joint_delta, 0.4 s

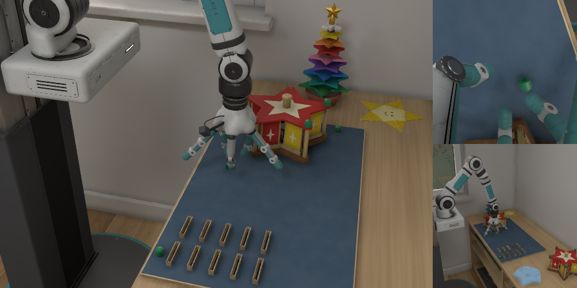R joints -5 37 125 0 18 -90, 466 34 828, 1 0 -100, -7 100 0, 50, tips 0 -33 147, 113 -37 129, 19 27 147, -19 27 147, -113 -37 129. Torso joints 725. Base. Camera 691 -1012 1561, -21 81 -54, 97 25 0

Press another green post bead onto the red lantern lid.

R499535486500479501501t500501500i499500500m500500501r500500500l500500501 B500500500
